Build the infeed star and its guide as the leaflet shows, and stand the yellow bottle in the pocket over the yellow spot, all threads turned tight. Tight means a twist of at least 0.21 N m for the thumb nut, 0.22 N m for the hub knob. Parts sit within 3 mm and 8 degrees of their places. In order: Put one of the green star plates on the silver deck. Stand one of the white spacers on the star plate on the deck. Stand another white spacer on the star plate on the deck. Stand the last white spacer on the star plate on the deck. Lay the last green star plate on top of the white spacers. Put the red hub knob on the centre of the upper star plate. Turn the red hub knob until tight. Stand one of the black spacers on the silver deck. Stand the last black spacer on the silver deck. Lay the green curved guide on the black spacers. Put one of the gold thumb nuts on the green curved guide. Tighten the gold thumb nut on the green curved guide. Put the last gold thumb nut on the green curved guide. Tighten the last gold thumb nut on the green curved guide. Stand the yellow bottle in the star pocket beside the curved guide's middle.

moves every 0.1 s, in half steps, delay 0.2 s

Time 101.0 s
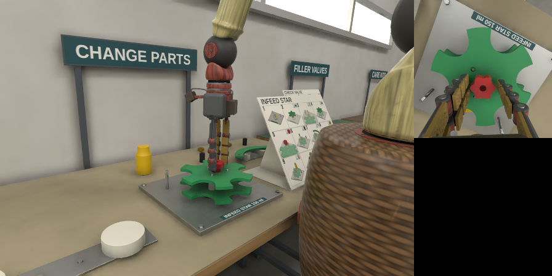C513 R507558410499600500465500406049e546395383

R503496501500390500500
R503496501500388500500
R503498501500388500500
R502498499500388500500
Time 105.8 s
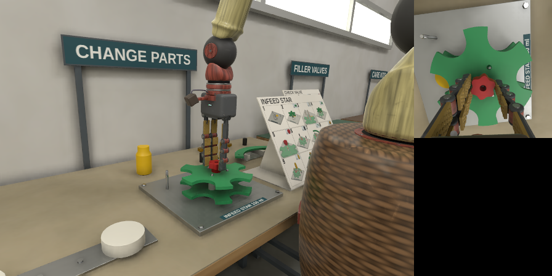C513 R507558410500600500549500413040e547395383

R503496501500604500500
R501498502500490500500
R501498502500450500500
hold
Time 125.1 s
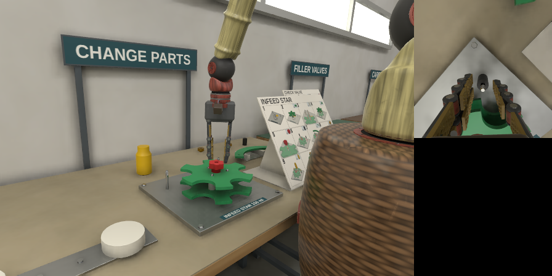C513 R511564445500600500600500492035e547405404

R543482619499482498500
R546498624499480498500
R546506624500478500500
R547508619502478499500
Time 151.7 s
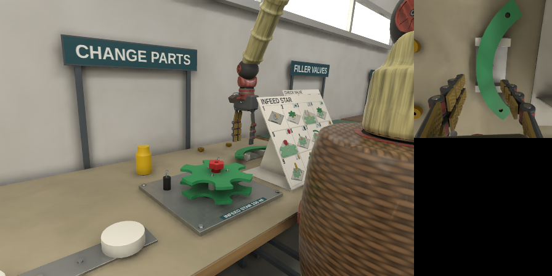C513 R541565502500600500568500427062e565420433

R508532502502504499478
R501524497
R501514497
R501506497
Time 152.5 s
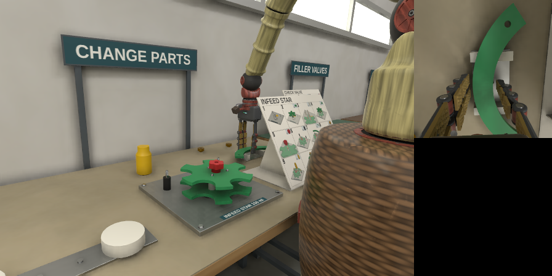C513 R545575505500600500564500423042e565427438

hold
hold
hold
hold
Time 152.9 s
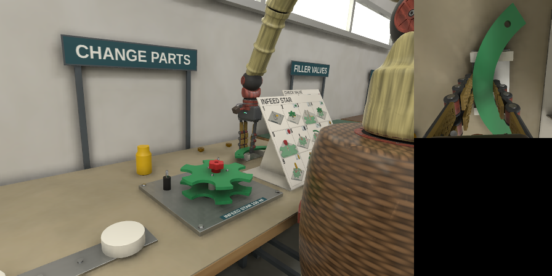C513 R545575505500600500564500423033e566427438

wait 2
R492472491
R480452479
R454444456
R428456429
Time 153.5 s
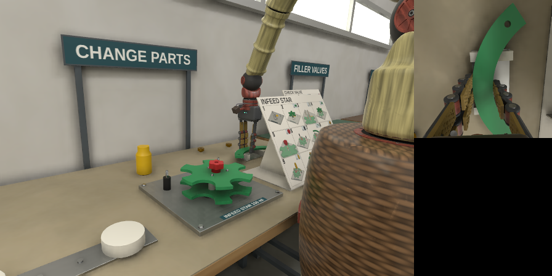C513 R545574505500600500564500423032e566426437

R411468416
R405474415
R407480414
R407480414
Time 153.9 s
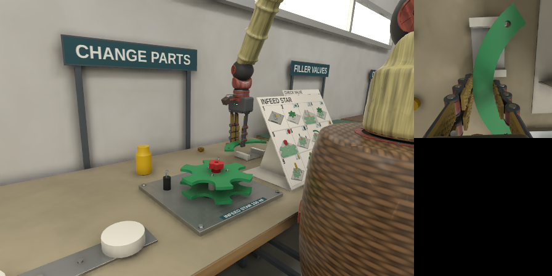C513 R532565493500600501564501423032e559417428

R409482410
R410480407
R414480403
R418480400
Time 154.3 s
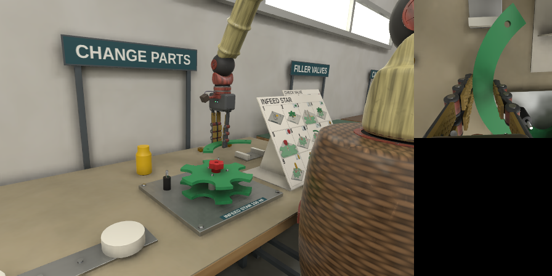C513 R512562475500600501564501423032e549412417

R426482395
R436484392
R449492395
R458502406
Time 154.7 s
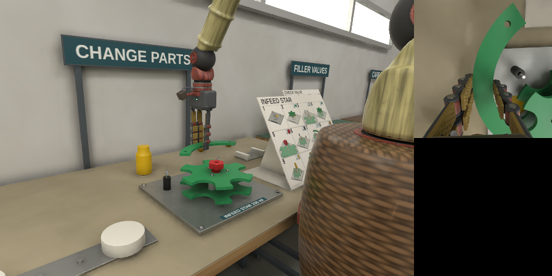C513 R495558455500600501564501423032e541408405

R475520436
R487530468
R498526489
hold
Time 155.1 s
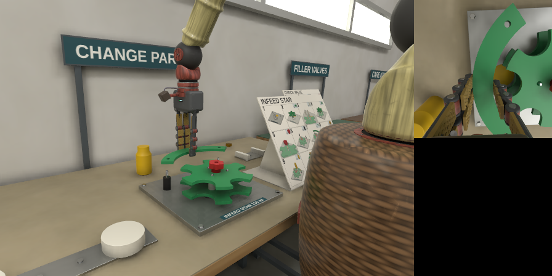C513 R486559437500600501564501423032e536406396

hold
hold
hold
hold
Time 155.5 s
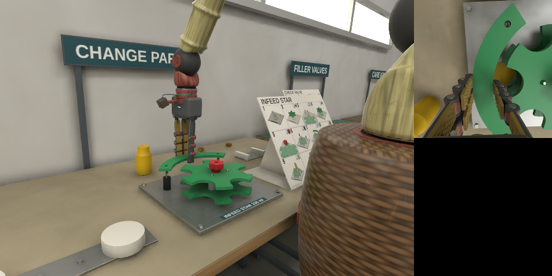C513 R485563435499600500564500423032e534408397

R502500499
R503502501
R503506501
R502506499
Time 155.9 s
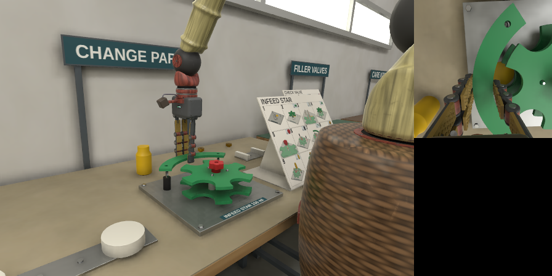C513 R485563435499600500564501423032e534408397

R502508499
R502506499502500499500
R503506498
R502506499
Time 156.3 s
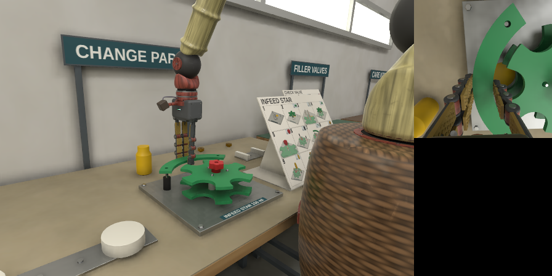C513 R485565435500600500564500423032e533409398

R502506499
R502506499
R502504499
R502502499
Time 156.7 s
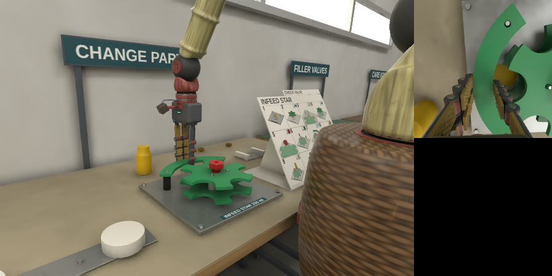C513 R485567435500600501564501423032e532411398

R502500499
hold
R502498496
R503498498
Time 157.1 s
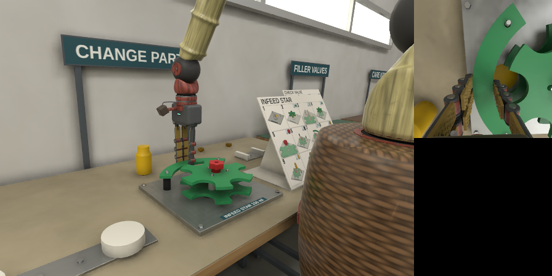C513 R485568436500600501564501423032e532411398

hold
R504498500
R501498502
hold
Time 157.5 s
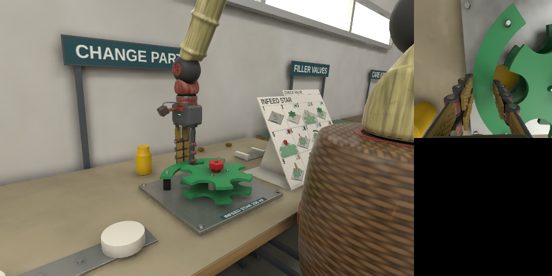C513 R485568435500600501564501423032e532411398

R497498499
R498496497
R500496496
R502496496
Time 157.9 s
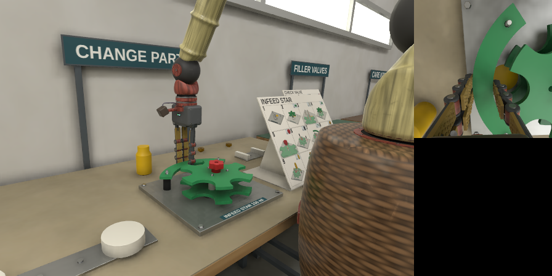C513 R485569436500600501564500423032e531412399

R503498498
hold
R502500499
R502502499
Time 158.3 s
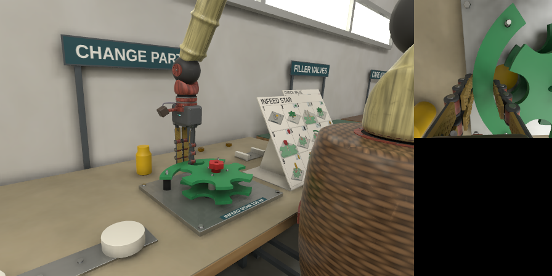C513 R485569435500600501564501423032e531412399

R502502499
R502502499
hold
hold
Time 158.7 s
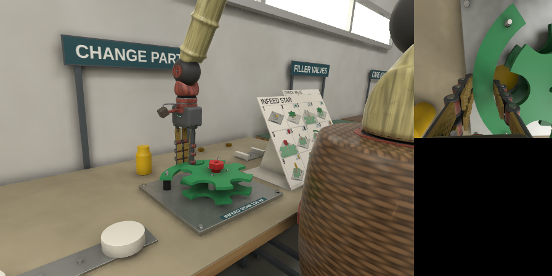C513 R485569436500600500564500423032e531412399

R502496499500500500500
hold
hold
hold
R502496499500500500514
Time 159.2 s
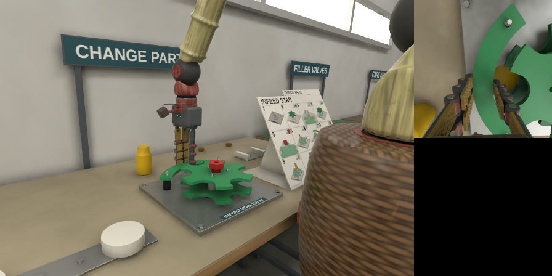C513 R485569436500600500564500423032e531412399

hold
hold
hold
hold
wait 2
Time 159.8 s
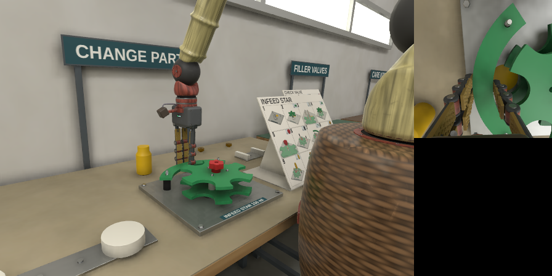C513 R485569436500600500564500423035e531412399

R502498499
hold
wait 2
R502472499
R502448503500496500508
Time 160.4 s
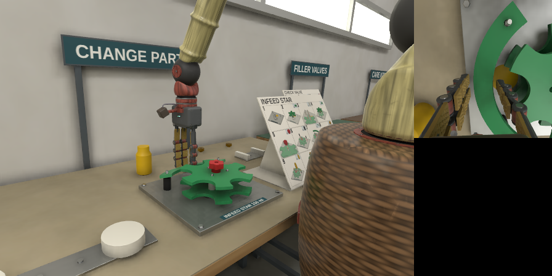C513 R485570436500600500564500423046e531413399

R503434528501478502500
R511444556500458500500
R512466584500440500500
R511490594499428498500
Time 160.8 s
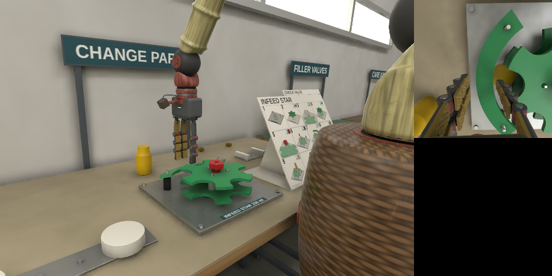C513 R485562437500600501569501427046e535408398

R511504594500424500500
R511506590500424500500
R512506584502424499500
R513504581503424501500
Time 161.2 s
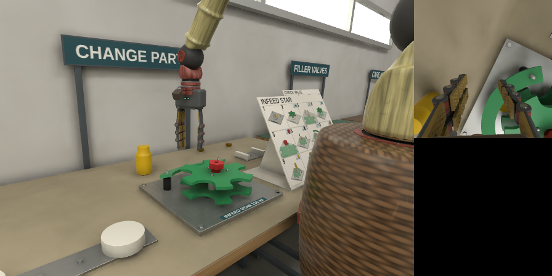C513 R487558456500600500594500467054e537410406

R512506580501424502500
R511506578501424502500
R511508578502424499500
R509506579502424499500
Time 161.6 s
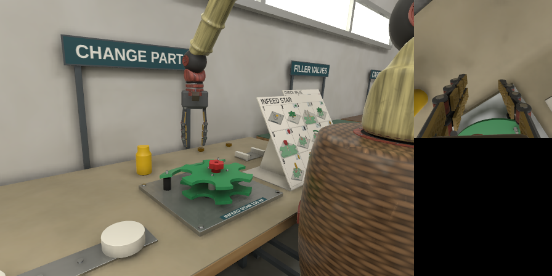C513 R490560473500600500598500520054e538416416

R510506581503422501500
R511508583501424502500
R512510584501424502500
R511512587503424501500
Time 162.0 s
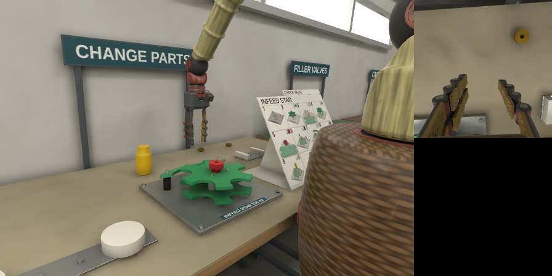C513 R492562490500600500573500568054e539424425

R510518585503430501500
R511522578502438499500
R509528556502452499500
R506528532503466501500
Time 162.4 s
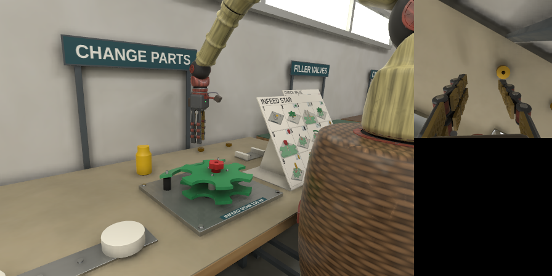C513 R494566509500600500529500596054e540435435

R502518511
hold
hold
R501496497500500500500
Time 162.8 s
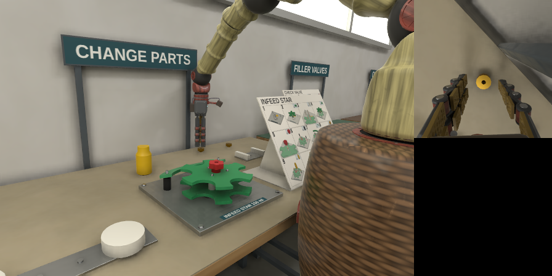C513 R495572517500600500504500600054e540445440

hold
hold
R502506499
R502516499
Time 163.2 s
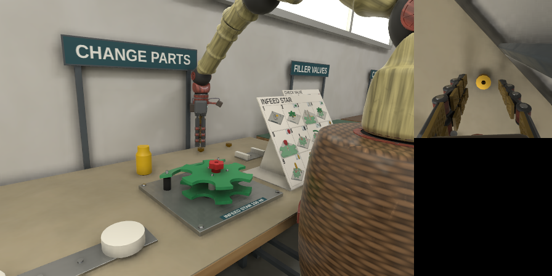C513 R495572517500600500504500600054e540445440

R503524498
R502520499501500502480
R503516498
R503510498
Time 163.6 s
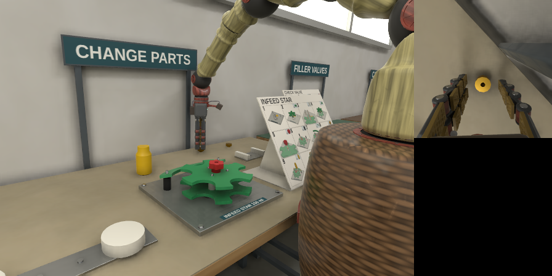C513 R495575518500600500504500600054e539448441

hold
R501498497
R501496497500500500466
hold
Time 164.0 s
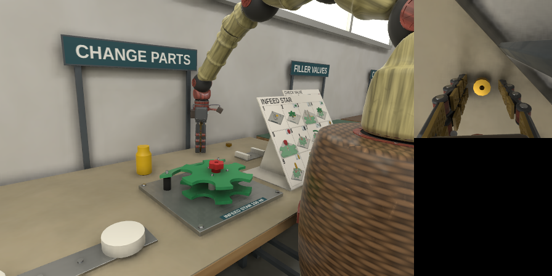C513 R495579518500600500504500600053e540450442

hold
hold
hold
hold
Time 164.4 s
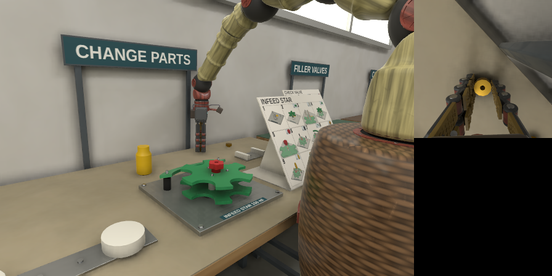C513 R495579518500600500504500600028e539450442

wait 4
R501494494
hold
hold
hold
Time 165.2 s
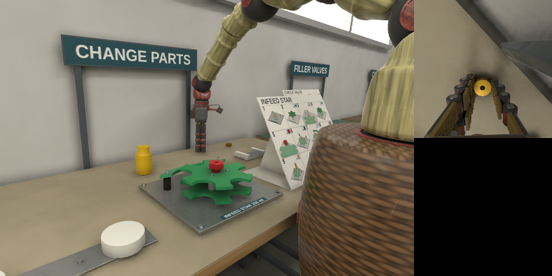C513 R495579518500600500504500600027e540450442

R503470489500488500500
R506444475500472500500
R511428446502452499500
R519436416500438500500
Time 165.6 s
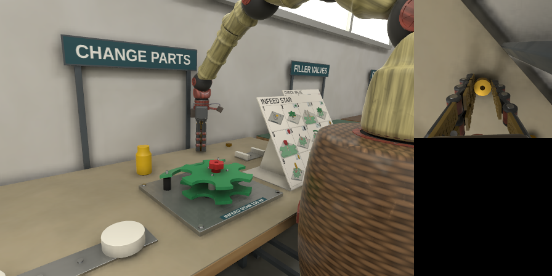C513 R495576517500600500498500600027e540448441

R519448401500428500500
R521460400499424498500
R522472402499422498500
R520476403497422499500
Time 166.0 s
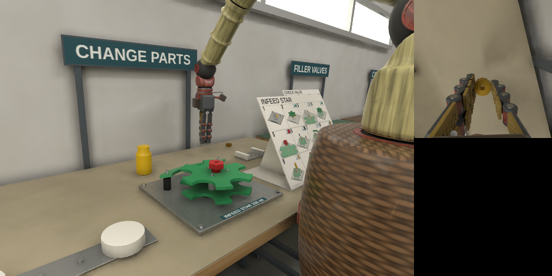C513 R499564500499600501455498589027e542429432

R520478403497422499500
R520478403497422499500
R520478403499422498500
R520476403500424500500
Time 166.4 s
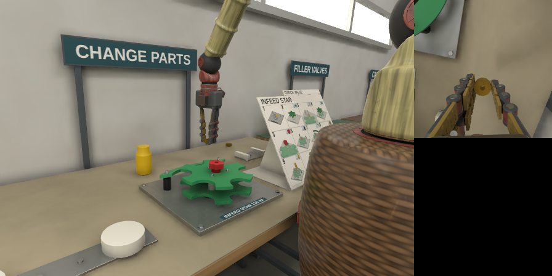C513 R502560484499600501419499558027e545416421

R521478398500424500500
R522480395497424499500
R521488398497430499500
R519498406499438498500
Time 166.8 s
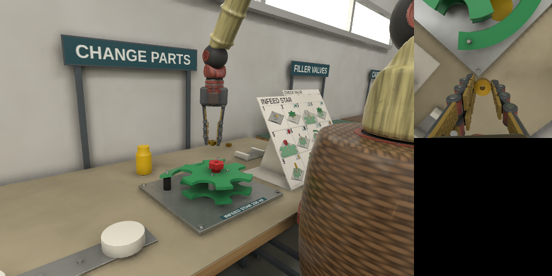C513 R507556461499600502400499500027e548406409

R515514432499454498500
R509524461497472499500
R503518486498486501500
R501506497
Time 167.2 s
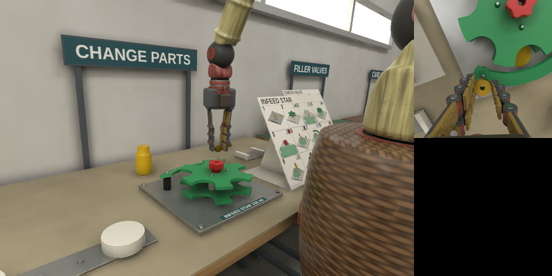C513 R510557444500600501408500461027e549401400

hold
hold
hold
R502500499500502500500
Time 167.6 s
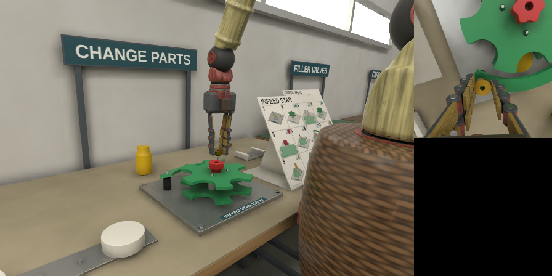C513 R510559444499600501409500458027e548402400

R503506501
R503508501
R502508499
R502506499
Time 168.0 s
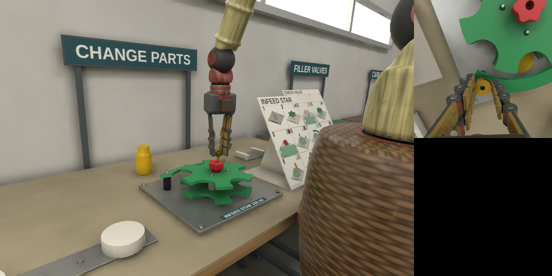C513 R510560444500600500409500459027e548402401

R501506497
R501504497
R501502497
R502500499
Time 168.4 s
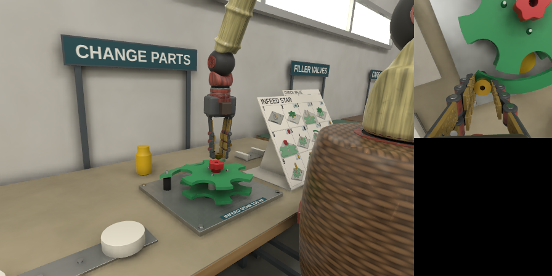C513 R510563444499600500409500459027e547404402

R502500499
hold
hold
hold
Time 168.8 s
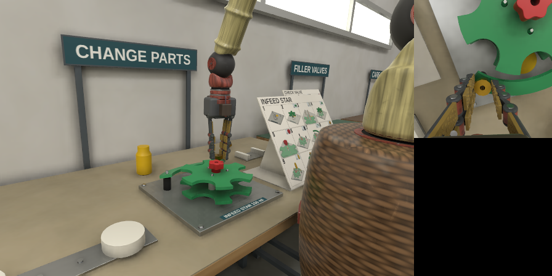C513 R510563444499600500409500459028e547404402

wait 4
R501496497500508500500
R501498497500546500500
R501498497500588500500
R501498497500610500500
R501498497500614500500
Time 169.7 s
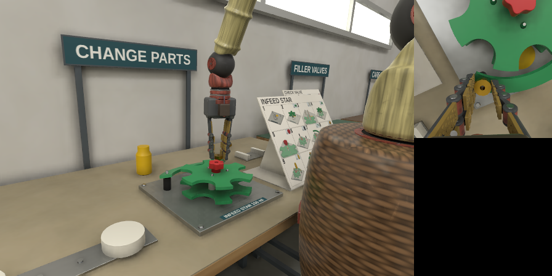C513 R510563444500600501402500478027e547404402

R502498496500616500500
R502498496500616500500
R502498496498616501500
R502498496500616500500
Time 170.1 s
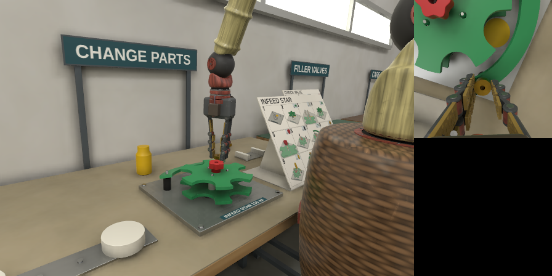C513 R510563444500600501417499556027e547405402

R501498494500616500500
R501498494500616500500
R501498494500616500500
R500498496500616500500
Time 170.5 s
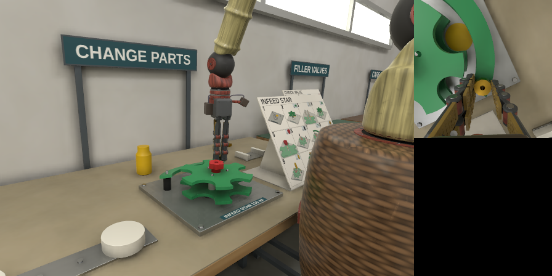C513 R510563444500600501484499599027e547405402

R500498496501616502500
R500498496501618502500
R500498496501616502500
R500498496500616500500
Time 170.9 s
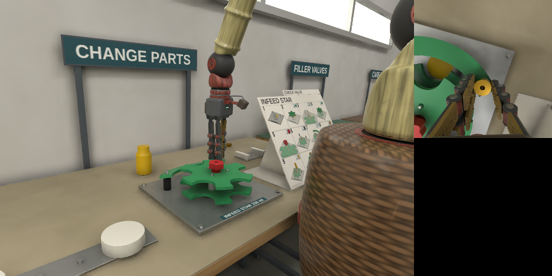C513 R511564444500600501562500579027e547405402

R500498496498616501500
R500498496498616501500
R498498497500616500500
R498498497500616500500
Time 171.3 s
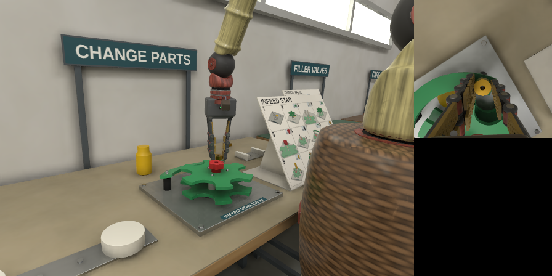C513 R511564444500600500600500508027e547405402

R498498497501616502500
R498498497501616502500
R499500498500616500500
R499500498500616500500
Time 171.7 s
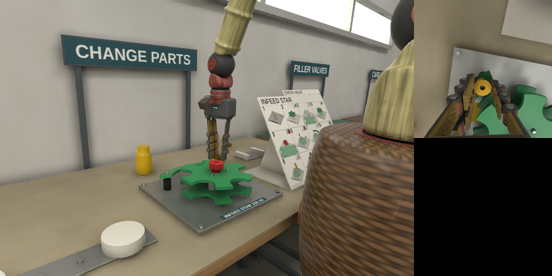C513 R511564444500600501574501432027e547405402

R499500498501616502500
R499500498501616502510
R499500498500616500500
R501500497500610500500
